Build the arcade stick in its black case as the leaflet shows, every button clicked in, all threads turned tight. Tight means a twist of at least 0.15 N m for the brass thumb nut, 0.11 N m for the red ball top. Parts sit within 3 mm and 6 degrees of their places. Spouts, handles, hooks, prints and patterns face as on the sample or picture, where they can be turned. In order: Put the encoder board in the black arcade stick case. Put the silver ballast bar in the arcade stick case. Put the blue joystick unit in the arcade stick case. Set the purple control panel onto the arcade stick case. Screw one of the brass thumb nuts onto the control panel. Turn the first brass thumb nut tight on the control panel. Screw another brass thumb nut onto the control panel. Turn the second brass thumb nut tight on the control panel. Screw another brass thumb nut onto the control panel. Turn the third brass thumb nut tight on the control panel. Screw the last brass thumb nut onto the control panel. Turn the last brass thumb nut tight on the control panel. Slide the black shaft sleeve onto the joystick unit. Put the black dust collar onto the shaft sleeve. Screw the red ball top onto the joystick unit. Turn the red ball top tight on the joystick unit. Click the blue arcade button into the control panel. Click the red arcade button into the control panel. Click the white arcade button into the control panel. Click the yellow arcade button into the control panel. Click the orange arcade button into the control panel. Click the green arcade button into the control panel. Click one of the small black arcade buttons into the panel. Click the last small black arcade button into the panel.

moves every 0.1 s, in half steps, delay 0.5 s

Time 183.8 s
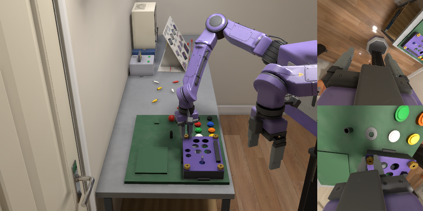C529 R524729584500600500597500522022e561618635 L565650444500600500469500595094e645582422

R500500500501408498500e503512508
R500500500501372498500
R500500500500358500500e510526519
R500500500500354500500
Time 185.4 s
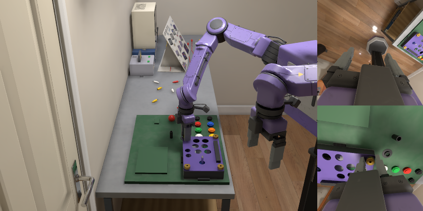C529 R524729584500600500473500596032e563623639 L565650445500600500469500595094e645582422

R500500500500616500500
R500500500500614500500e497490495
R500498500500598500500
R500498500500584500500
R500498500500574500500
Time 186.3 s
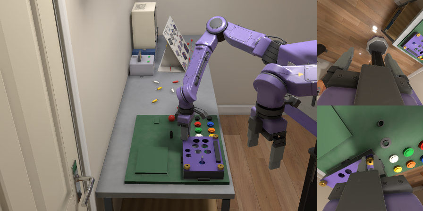C529 R524729585500600500548500588022e562621638 L565650445500600500469500595094e645582422

R500498500500566500500
R500500500500488500500e500500500
hold
hold
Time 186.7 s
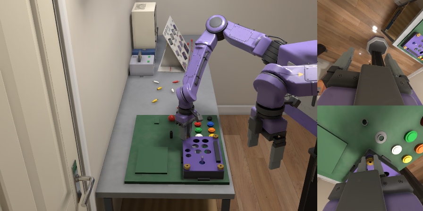C529 R524729585500600500577500564022e561620636 L565650445500600500469500595094e645582422

hold
hold
R500500500500496500510
R500500500500498500509
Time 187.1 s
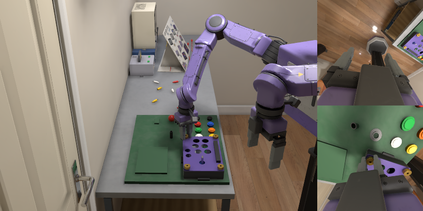C529 R524729585500600500582500557022e561619636 L565650445500600500469500595094e645582422

hold
hold
R500494500
R500480500500498500500
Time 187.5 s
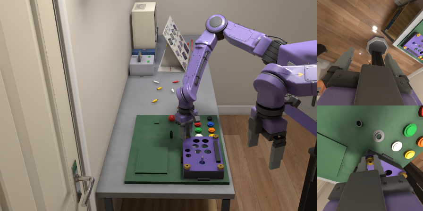C529 R524729585500600500580500561032e561619636 L565650445500600500469500595094e645582422

R495468506500494500500
R478466523500482500500e522502524
R458476546500470500500e522512527
R433494572500456500500e516526524
R419512586500450500500
R427528579501452498500
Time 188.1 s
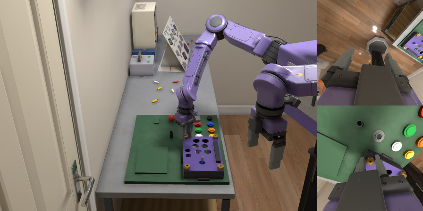C529 R524728585500600500579500561031e562618637 L565650445500600500469500595094e645582422

R444532560502462501500
R469526534502476501500
R485518514
hold
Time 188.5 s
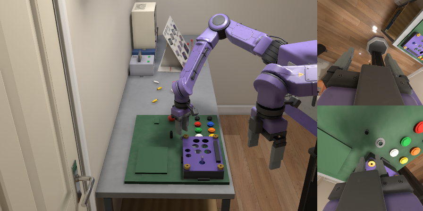C529 R515725594500600500565500576031e565621641 L565650445500600500469500595094e645582422

R499504502500498500500
hold
hold
hold
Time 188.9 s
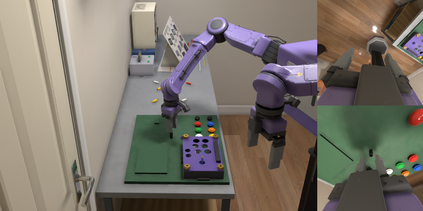C529 R508729601500600500551500586031e563624640 L565650445500600500469500595094e645582422

R502512501500502500494
R503526505
R503534505500504500500
R503534503499504502500
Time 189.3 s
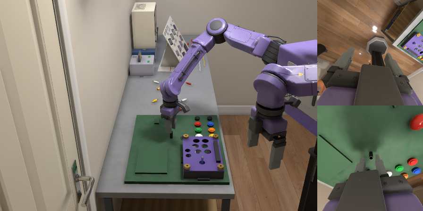C529 R508730602500600500550500586031e563624639 L565650445500600500469500595094e645582422

R502526501
hold
hold
hold
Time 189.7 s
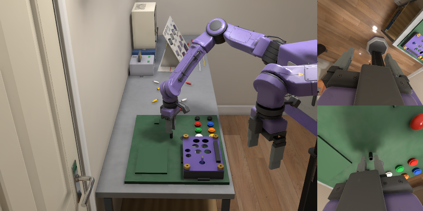C529 R508732602500600500551500586025e562625639 L565650445500600500469500595094e645582422

hold
R500500500500500500475
hold
hold
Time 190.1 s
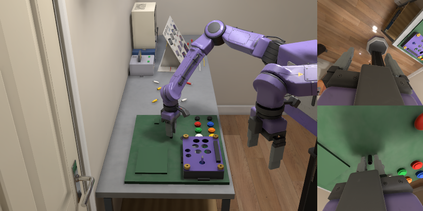C529 R508736602500600500552500585025e561626638 L565650445500600500469500595094e645582422

hold
hold
hold
R500492500
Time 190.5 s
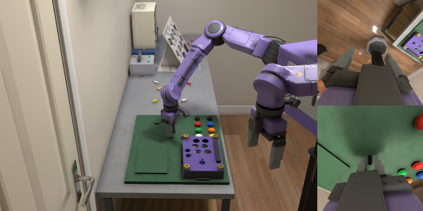C529 R508736602500600500552501585013e561626638 L565650445500600500469500595094e645582422

R500478500e509500511
R505464488500498500500
R515454471500494500500
R528448443500488500500
R540444413501482498500
R551444388501480498500e487464475
R561446373501478498500e477462462
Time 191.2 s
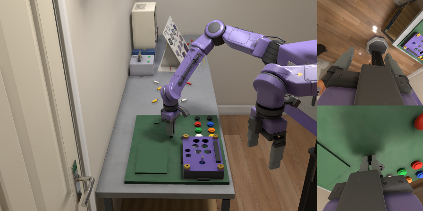C529 R508734602500600500552501585013e562626639 L565650445500600500469500595094e645582422

R565450366500478500500e472462452
R566454362500478500500e464456435
R569460361500478500500e460458424
R567462360498478499500e459460412
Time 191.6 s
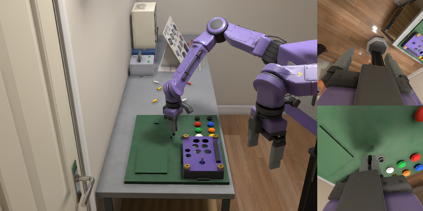C529 R512726593500600500546500589013e562621638 L565650445500600500469500595094e645582422

R568470363498476499500e462464406
R564478368498478499500e464474401
R557490388498480499500e469486410
R543502413498482499500e476496427
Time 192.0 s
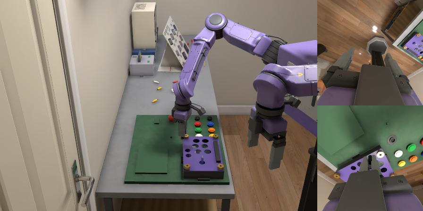C529 R522718571499600501535500594013e557614628 L565650445500600500469500595094e645582422

R527510444498486499500e482504450
R513514472
R505512488
R501510498
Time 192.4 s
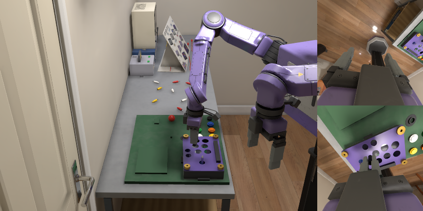C529 R533713549500600501523499597013e551609613 L565650445500600500469500595094e645582422

R500506500
hold
hold
hold
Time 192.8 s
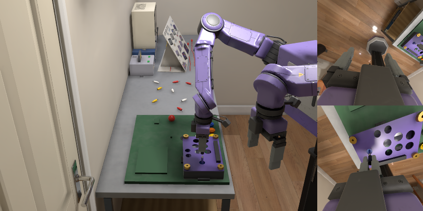C529 R537715540500600500516500599013e548610606 L565650444500600500469500595094e645582422

hold
R499502502
R499506502
R500510500
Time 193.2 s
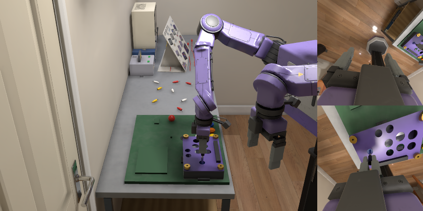C529 R537716540500600500516500599013e548610606 L565650445500600500469500595094e645582422

R500512500
R500514500
R500514500
R500516500
R500516500
R500516500
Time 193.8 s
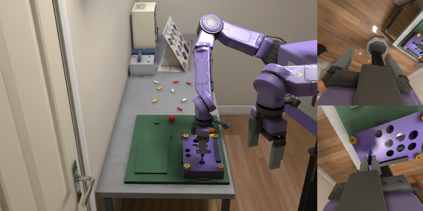C529 R537717540500600500516500599013e548611606 L565650445500600500469500595094e645582422

R502514501
R502514501
R500514500
R500516500
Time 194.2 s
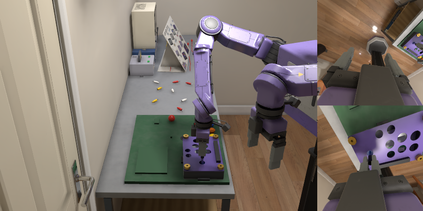C529 R537719540500600500516500599013e547612605 L565650445500600500469500595094e645582422

R500516500e496514499
R500516500
R500514500
R500514500
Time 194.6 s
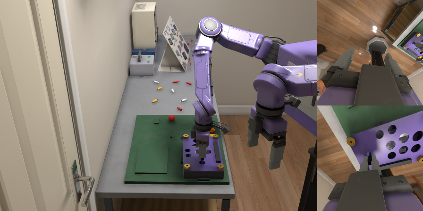C529 R537722540500600500516500599013e547613604 L565650445500600500469500595094e645582422

R500514500
R500516500
R500516500
R502516501
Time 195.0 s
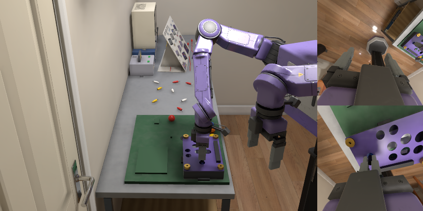C529 R537724540500600500516500599013e546615603 L565650445500600500469500595094e645582422

hold
hold
R500504500
hold
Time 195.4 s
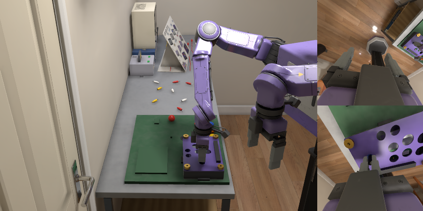C529 R537727540500600500516500599013e545616602 L565650445500600500469500595094e645582422

hold
R500502500500500500519
R500498500
R500482500
